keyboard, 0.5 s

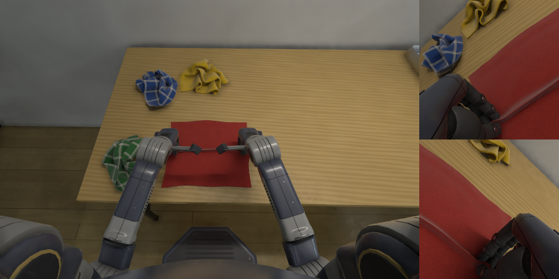R 118 668 343, 0 100 0, -1 0 100, 0, tips 15 32 123, 21 47 124, 4 47 123, -13 47 122, -28 49 109. L -124 666 341, 0 100 1, 1 1 -100, 1, tips 15 -35 125, 21 -52 126, 4 -51 125, -13 -47 122, -28 -48 109. Base. Head 0 60. Camera 1483, 0 87 50, 100 0 0

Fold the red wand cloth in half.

R> r32 w1 i2 thumb 2 7 -3 index -1 -4 -3 middle 0 -3 -2 L> r31 w1 i2 x1 thumb 2 -9 -8 index -1 5 -4 middle 0 2 -2
